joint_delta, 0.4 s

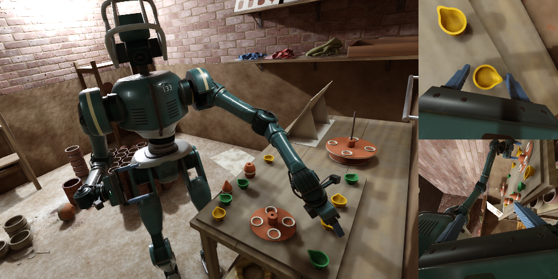R joints -33 8 17 125 -68 88 -16, 234 -128 184, 19 98 11, 35 4 -93, 110. L joints 62 32 -71 48 -139 78 98, 606 411 41, 13 44 -89, 97 -23 2, 79. Torso joints 410. Base. Camera 1008 -94 655, -86 28 -43, 37 92 -13

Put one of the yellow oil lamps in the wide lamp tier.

L500500500499500500500474
